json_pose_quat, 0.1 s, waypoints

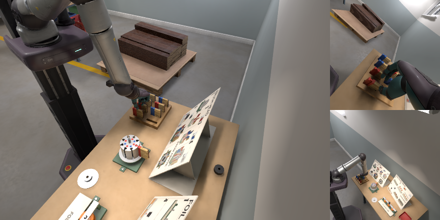R 372 221 962, 0 0 -100, -29 96 1, 21, tips 15 29 125, 24 65 126, 6 65 126, -10 40 66, -22 39 59. Base. Camera 925 -215 1625, -46 54 -71, 74 67 3
{"arm": {"position": [0.372, 0.221, 0.962], "rotation": [0.002, 0.149, -0.989, -0.003], "gripper": 0.021, "thumb": [0.015, 0.029, 0.125], "index": [0.024, 0.065, 0.126], "middle": [0.006, 0.065, 0.126], "ring": [-0.010, 0.040, 0.066], "little": [-0.022, 0.039, 0.059]}, "base": [0.000, 0.000, 0.000]}

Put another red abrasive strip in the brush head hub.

{"arm": {"position": [0.372, 0.221, 0.952], "rotation": [-0.001, 0.149, -0.989, -0.004], "index": [0.024, 0.064, 0.126], "little": [-0.021, 0.039, 0.057]}}
